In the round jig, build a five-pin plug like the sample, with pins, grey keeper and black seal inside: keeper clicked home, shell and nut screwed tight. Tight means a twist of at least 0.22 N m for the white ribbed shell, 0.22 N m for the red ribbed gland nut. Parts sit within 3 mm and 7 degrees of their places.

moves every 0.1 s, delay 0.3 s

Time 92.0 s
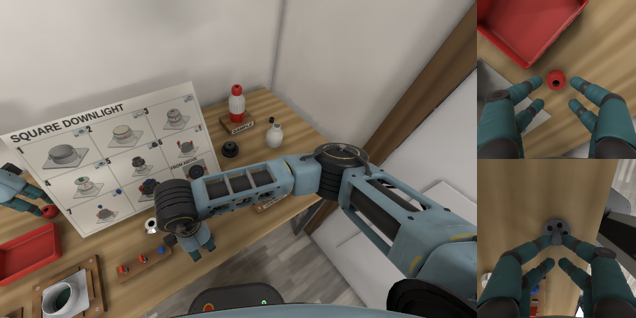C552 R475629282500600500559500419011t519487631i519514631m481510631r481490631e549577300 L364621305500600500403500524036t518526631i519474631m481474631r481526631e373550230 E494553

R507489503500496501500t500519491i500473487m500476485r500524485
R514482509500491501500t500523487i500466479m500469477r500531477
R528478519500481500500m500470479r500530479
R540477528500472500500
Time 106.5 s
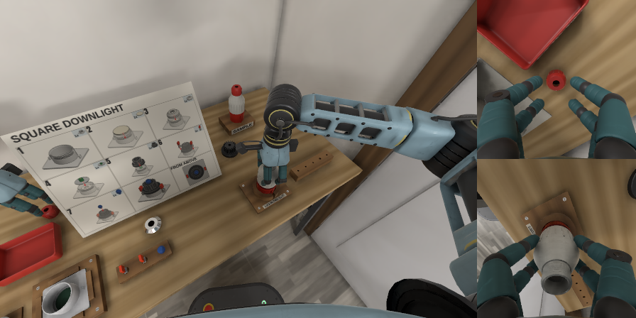C552 R522612323500600500500500600043t519471630i519530631m481529631r481471631e594558297 L363621305500600500403500524036t518526631i519474631m481474631r481526631e373550230 E494553

R501502499500570500500i501475493m501476493r501524493e500501500
R501502499500570500500i501475493m501476493r501524493
R501502499500570500500i501475493m501476493r501524493
R501502500500570500500i501475493m501476493r501524493
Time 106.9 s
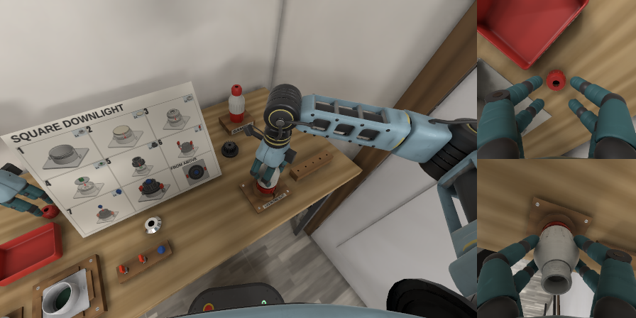C552 R522612323500600500572500569043t519471631i519530631m481529631r481471631e594560297 L363621305500600500403500524036t518526631i519474631m481474631r481526631e373550230 E494553

R501502500500569500500i501475493m501476493r501524493
R501502499500569500500i501475493m501476493r501524493
R501502499500570500500i502475493m502476493r502524493
R501502499500570500500i502475493m502476493r502524493
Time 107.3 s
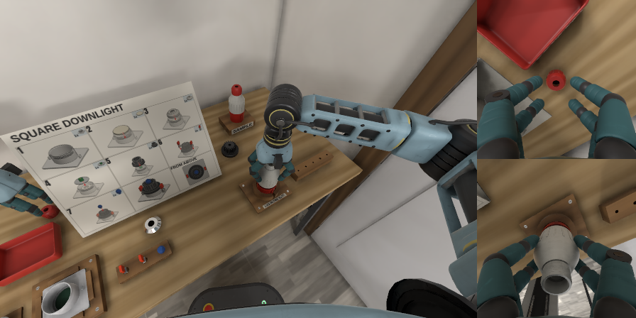C552 R522612323500600500600500496043t519471631i519530631m481529631r481471631e594560297 L363621305500600500403500524036t518526631i519474631m481474631r481526631e373550230 E494553

R501502499500570500500i502475493m502476493r502524493
R501502499500570500500i502475493m502476493r502524493
R501502499500570500500i502475493m502476493r502524493
R501502499500569500500i502475493m502476493r502524493
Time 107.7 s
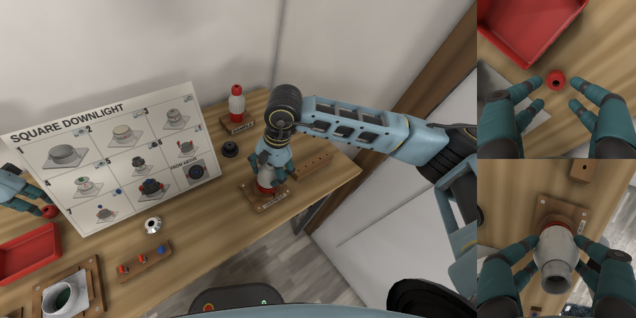C552 R522612323500600500566500425043t519471631i519530631m481529631r481471631e594562296 L363621305500600500403500524036t518526631i519474631m481474631r481526631e373550230 E494553

R501502499500569500500i502475493m502476493r502524493
R501502499499570500500i502475493m502476493r502524493
R501502499499570500500i502475493m502476493r502524493
R501502499500570500500i502475493m502476493r502524493
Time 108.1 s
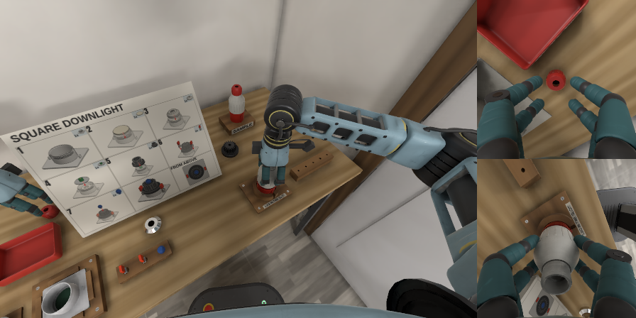C552 R522612323500600500491500400043t519471631i519530631m481529631r481471631e593564296 L363621305500600500403500524036t518526631i519474631m481474631r481526631e373550230 E494553

R501502499500568500500i502475493m502476493r502524493
R501502499500563500500i502475493m502476493r502524493
R501502499500554500500i502475493m502476493r502524493
R501502499500536500500i502475493m502476493r502524493e499501500
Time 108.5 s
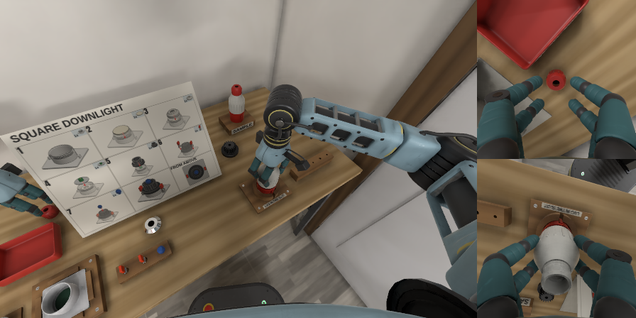C552 R522612323500600500422500438043t519471631i519530631m481529631r481471631e593567296 L363621305500600500403500524036t518526631i519474631m481474631r481526631e373550230 E494553

Ri502475493m502476493r502524493
Ri502475493m502476493r502524493
R501502499500502500500i502475493m502476493r502524493
Ri502475493m502476493r502524493
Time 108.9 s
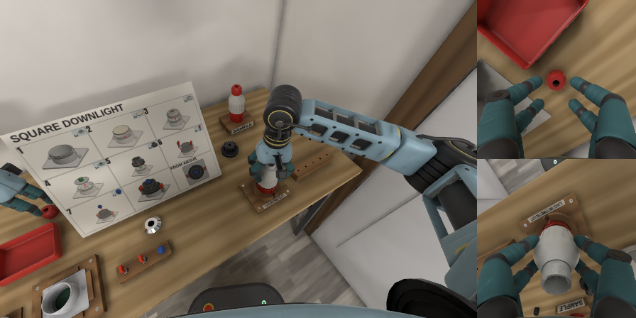C552 R522612323500600500400500497043t519471631i519530631m481529631r481470631e592569295 L363621305500600500403500524036t518526631i519474631m481474631r481526631e373550230 E494553

Ri502475493m502476493r502524493
Ri502475493m502476493r502524493
Rt499508498i501487497m501488497r501512497
Rt500501500i500500501m500501500r500499500
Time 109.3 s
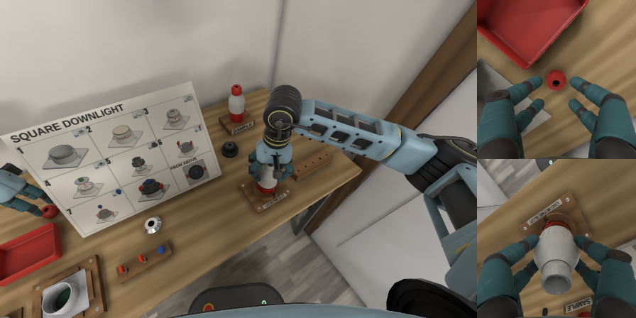C552 R522612323500600500400500503043t519471631i519530631m481529631r481471631e592568295 L363621305500600500403500524036t518526631i519474631m481474631r481526631e373550230 E494553

R501502499500491500500t500498500i500502500m500502500r500498500
R501502499500477500500t500496500i500504500m500504500r500496500
R501501499500459500500t500493500i500506499m500506500r500494500
R501500499500445500500t499493500i500506500m500507500r500494500
R501499499500437500500t499496500i500503500m500504500r500496500
R501499499500433500500
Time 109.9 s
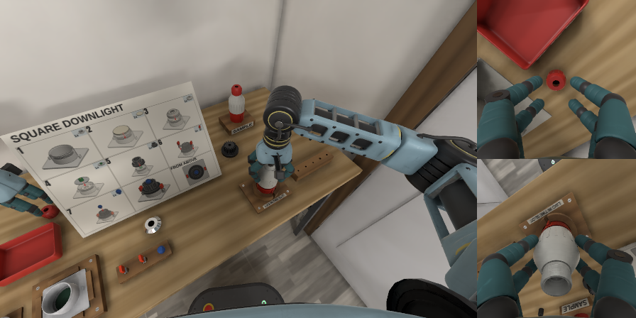C552 R522613323500600500400500493048t519468631i519533631m481532631r481468631e592568295 L363621305500600500403500524036t518526631i519474631m481474631r481526631e373550230 E494553

R501499500500432500500
R501499499500431500500
R501500499500431500500
R501499499500431500500
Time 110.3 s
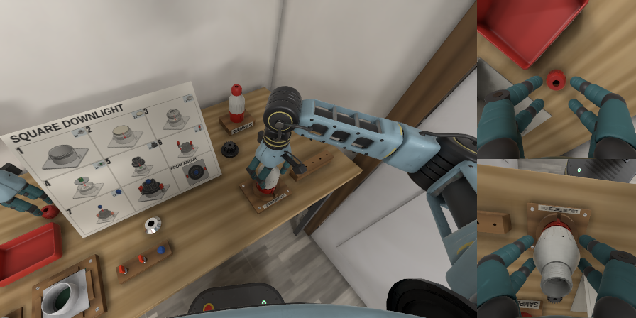C552 R522613323500600500427500432059t518462631i519537631m481537631r481463631e593566296 L363621305500600500403500524036t518526631i519474631m481474631r481526631e373550230 E494553

R501500499500431500500
R501499499500431500500
R501499499500431500500
R501499499500431500500
